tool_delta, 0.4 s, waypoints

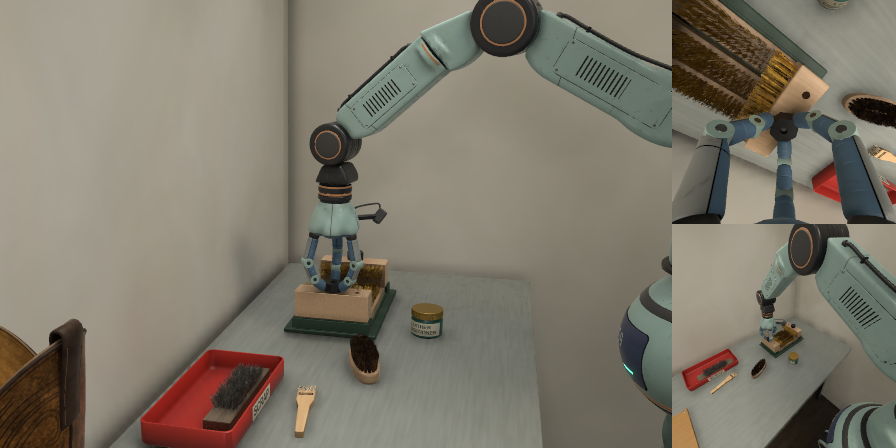R 1 430 1323, -1 100 0, -13 -1 -99, 27, tips 0 -22 146, 18 9 147, -19 12 146. Base. Camera 529, 0 24 97, 100 -1 0

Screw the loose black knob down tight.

R500500499500500603486t500510496i487494493m513491493 B500500500
